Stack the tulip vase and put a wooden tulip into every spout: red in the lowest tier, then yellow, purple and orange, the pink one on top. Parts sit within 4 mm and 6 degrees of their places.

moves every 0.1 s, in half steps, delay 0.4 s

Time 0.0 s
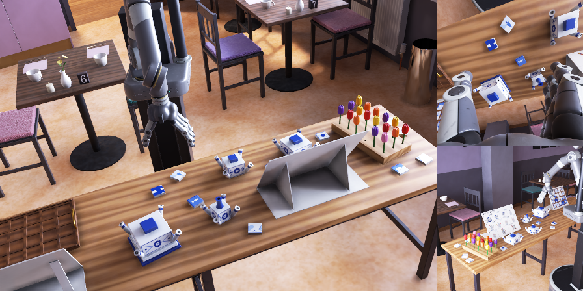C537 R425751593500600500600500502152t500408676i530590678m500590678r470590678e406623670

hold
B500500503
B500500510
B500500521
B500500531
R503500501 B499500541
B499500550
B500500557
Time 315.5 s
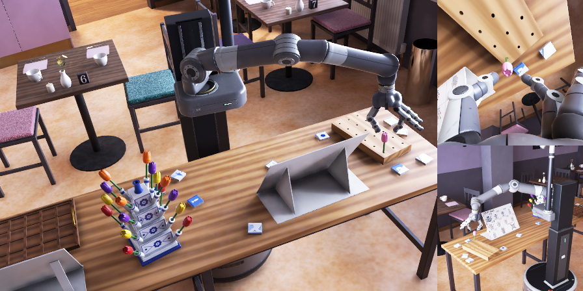C537 R646783627510599490596488473047t500464676i530625657m500534679r470625657e544688633

R500540500t500506500m500494500
R500532500t500506500m500494500
R500520500t500506500m500494500
R498508501t500506500m500494500
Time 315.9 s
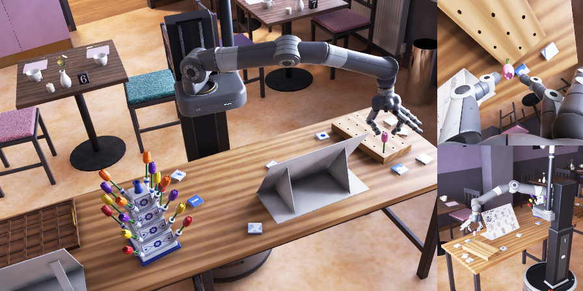C537 R646788628509599490596488473037t500469676i530625657m500529679r470625657e544689633

R498502501t500502500m500497500
Rt500503498i500498501m500493497
R500500500t500507497i500494505m500487495r500496504
R500498500t500510496i500493506m500484493r500491507
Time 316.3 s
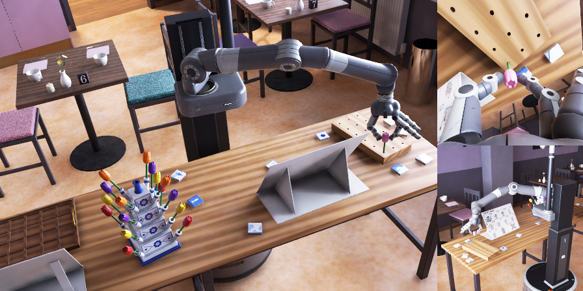C537 R646794628509599490596488473026t500474676i530625657m500523679r470625657e545694633

R500490500i500492506m500485495r500491507
R500470500t500510497i500492506r500492506
R500452500i500492506r500492506
R497438499i500492505r500492505
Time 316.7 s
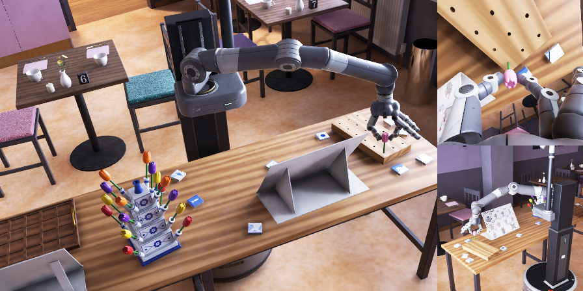C537 R646794628510599490596488473022t500475676i530621659m500521678r470623659e545693633

R492434497i500492505r500492505
R471442488i500492505r500492505
R452456483i500492505r500492505
R463474485i500492505r500492504
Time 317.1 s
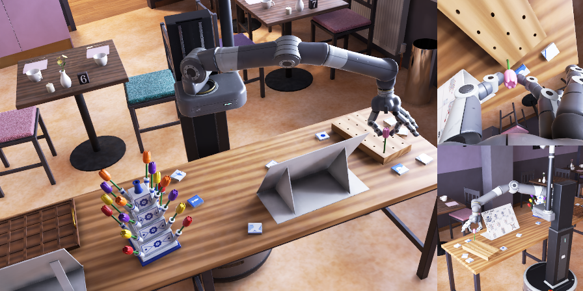C537 R646788628510599490596488473022t500476676i530613666m500521678r470613666e545690633

R487490495i500493504r500495502
hold
Ri500498501r500496502
R492496497
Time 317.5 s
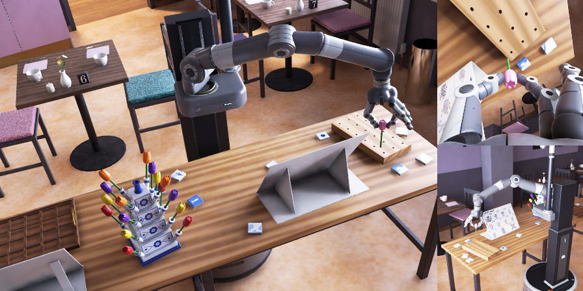C537 R639775625510599490596487473022t500476676i530602673m500521678r470602673e539677629

R461478484e468462470
R427458472
R407448463
R404452467
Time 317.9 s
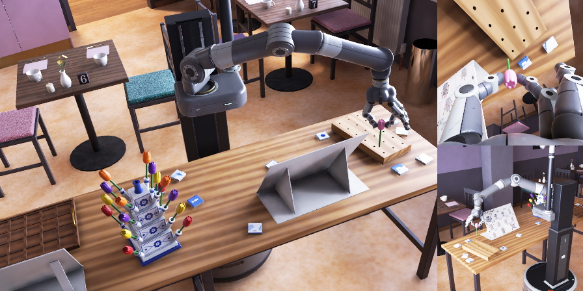C537 R639775625510599490596488473022t500476676i530597676m500521678r470598675e538675628

R406458468
R405460466
R403458465
R403460465502500504500e418446487
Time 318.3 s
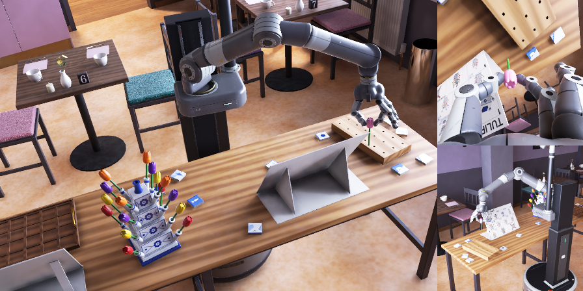C537 R625768620510599489595487473021t500476676i530597676m500521678r470595677e527662621

R403462465
R402464463
R403464465
R403466465
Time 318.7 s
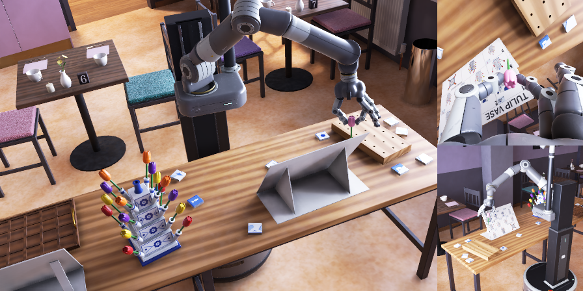C537 R602758611510599489596487473021t500476676i530597676m500521678r470595677e509646617

R403468465
R400470464502500504500
R400470464e426466531
R402470463
